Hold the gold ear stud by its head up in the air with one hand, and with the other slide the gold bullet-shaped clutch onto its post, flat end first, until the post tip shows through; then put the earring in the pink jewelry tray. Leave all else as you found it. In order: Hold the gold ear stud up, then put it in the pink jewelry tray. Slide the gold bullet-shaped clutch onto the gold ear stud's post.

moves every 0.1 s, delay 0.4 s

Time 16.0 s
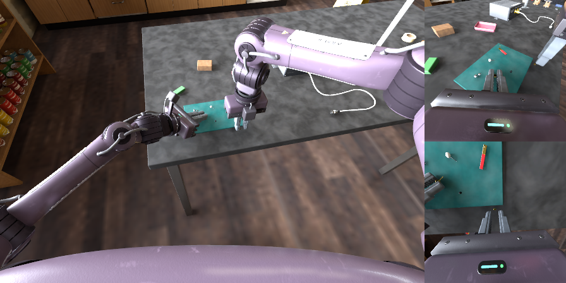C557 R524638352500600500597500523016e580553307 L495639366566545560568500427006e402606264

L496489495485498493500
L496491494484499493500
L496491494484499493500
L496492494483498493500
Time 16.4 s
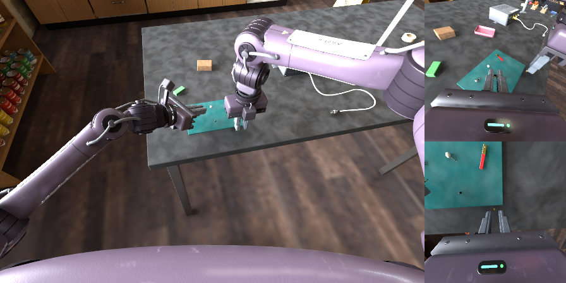C557 R524638352500600500597500523016e580553307 L494630365568548556568489427006e400604266

L496493494483498493500
L497492494483498493500
L496492494483498494500
L496492493483498495500
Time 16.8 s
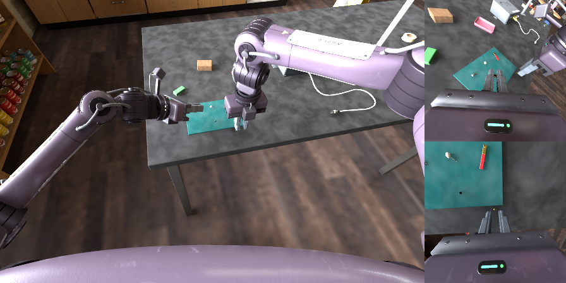C557 R524638352500600500597500523016e580553307 L492626363572552545567464435006e400602269

R500500499 L496492494483498495500
R500505500500501500500 L496492493483498495500
R500509500500503500500e494501503 L496492494484498495500
R501508500e495499502 L497493494486499496500
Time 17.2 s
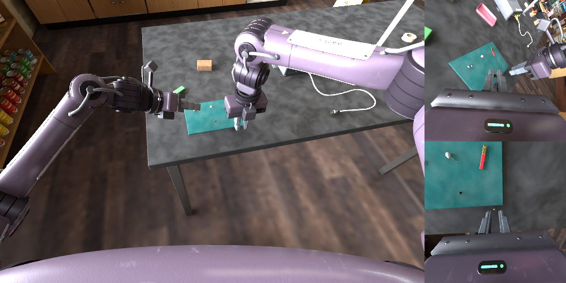C557 R524638352500600500597500523016e580553307 L490623360576555534564442450006e401600273

R501505500e495498501 L498494495488499497500e499488510
R500504498e495497501 L498495496491499498500e496487508
R500503499e495497501 L498496497494499499500e498491506
L499498498497500499500e500496504
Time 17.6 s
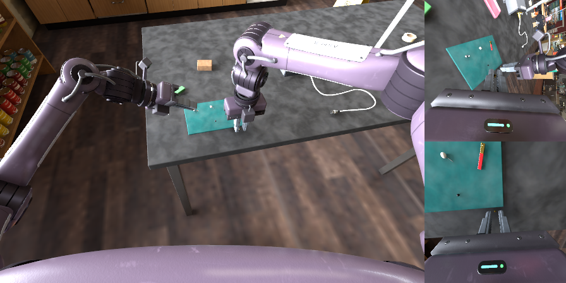C557 R524641352500600499598500521016e579553307 L488620358579556523561428467006e402597277

R501500499 L500499499499500500500
hold
hold
hold
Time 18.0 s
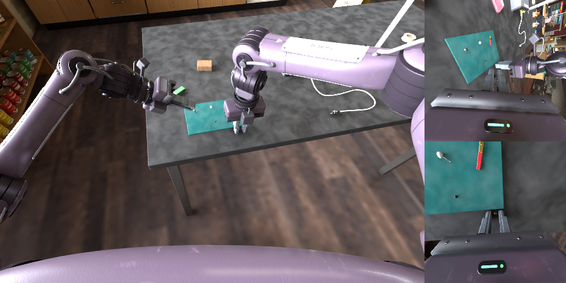C557 R524643352500600500598500520016e578552307 L487619357581556516558422479006e401594280

hold
hold
L501500499
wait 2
L501499499
hold
R501500499500501500496
